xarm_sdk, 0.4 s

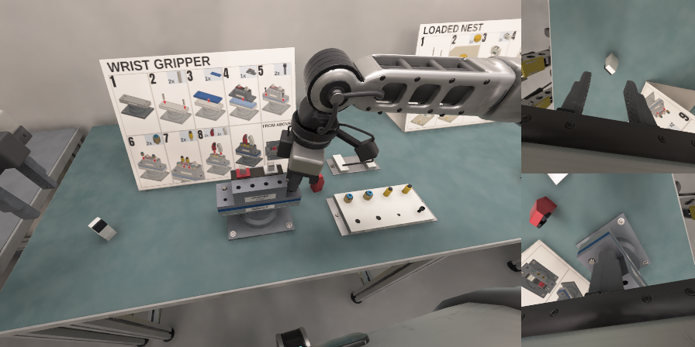R 352 -139 975, 1 11 -99, -91 42 4, 0. L 379 280 1033, 0 0 -100, 100 -9 0, 46. Base. Head -13 50. Camera 115 -18 1313, 63 -15 -76, -23 -97 0
right.set_servo_cartesian([351.6, -139.2, 975.1, 177.7, 5.9, -114.8])
right.set_gripper_position(0)
left.set_servo_cartesian([379.2, 280.4, 1033.4, 179.9, 0.1, 85.1])
left.set_gripper_position(355)
base.move(0.0, 0.0, 0.0)
head.move(-13.2, 49.7)

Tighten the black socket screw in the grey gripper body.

right.set_servo_cartesian([351.4, -139.0, 975.3, 183.2, 5.3, -63.0])
left.set_servo_cartesian([379.3, 280.3, 1033.5, 179.8, 0.1, 85.1])
base.move(-0.1, 0.0, 0.0)
